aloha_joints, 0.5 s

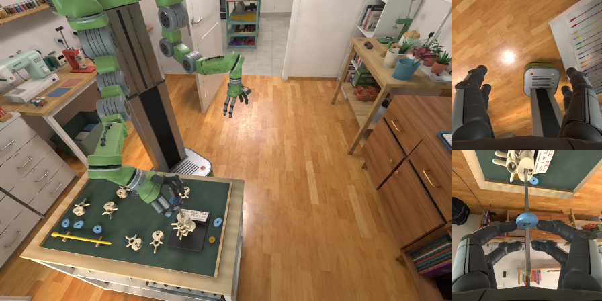R joints 32 33 38 30 72 -106 -126, 687 -395 279, 49 42 -76, -65 76 0, 28, tips 18 -21 131, 18 22 131, -18 15 129, -18 -16 129. L joints 0 -27 85 51 55 -142 145, 469 195 221, 0 0 -100, 0 -100 0, 126, tips 18 74 147, 18 -74 147, -18 -74 147, -18 74 147. Torso joints 765. Base. Camera 1051 -551 877, -47 51 -72, 77 63 -6
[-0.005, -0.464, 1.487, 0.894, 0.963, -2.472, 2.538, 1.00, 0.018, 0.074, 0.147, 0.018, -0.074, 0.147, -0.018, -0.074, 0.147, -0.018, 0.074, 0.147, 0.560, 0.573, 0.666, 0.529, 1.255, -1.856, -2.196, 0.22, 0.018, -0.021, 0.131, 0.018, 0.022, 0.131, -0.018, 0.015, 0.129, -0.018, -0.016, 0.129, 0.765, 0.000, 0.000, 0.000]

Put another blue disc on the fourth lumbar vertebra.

[-0.005, -0.464, 1.487, 0.894, 0.963, -2.473, 2.538, 1.00, 0.018, 0.074, 0.147, 0.018, -0.074, 0.147, -0.018, -0.074, 0.147, -0.018, 0.074, 0.147, 0.560, 0.620, 0.445, 0.506, 1.173, -1.643, -2.414, 0.10, 0.018, -0.018, 0.129, 0.018, 0.018, 0.130, -0.018, 0.016, 0.130, -0.018, -0.016, 0.130, 0.765, 0.000, 0.000, 0.000]
